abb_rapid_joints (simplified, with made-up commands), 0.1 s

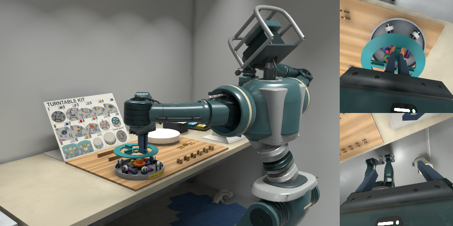R joints 123 73 -91 126 -63 108 -123, 306 -293 263, -1 0 -100, 0 -100 0, 110. L joints 98 69 -98 115 -88 88 52, 404 313 108, 0 0 -100, -12 99 0, 9. Torso joints 385. Base. Camera -626 1130 531, 71 -67 -20, -68 -73 1
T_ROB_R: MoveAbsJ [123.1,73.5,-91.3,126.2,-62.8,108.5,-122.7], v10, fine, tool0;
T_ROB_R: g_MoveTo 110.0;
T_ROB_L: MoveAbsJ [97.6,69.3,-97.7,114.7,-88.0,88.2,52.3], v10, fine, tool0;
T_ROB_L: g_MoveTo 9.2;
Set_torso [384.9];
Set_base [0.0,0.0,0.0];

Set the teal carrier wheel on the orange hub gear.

T_ROB_R: MoveAbsJ [123.1,73.5,-91.3,126.3,-62.9,108.4,-122.7], v10, fine, tool0;
T_ROB_L: MoveAbsJ [96.9,73.2,-97.6,119.7,-88.6,88.3,53.5], v200, fine, tool0;
T_ROB_L: g_MoveTo 0.4;
Set_base [0.0,-0.1,0.0];
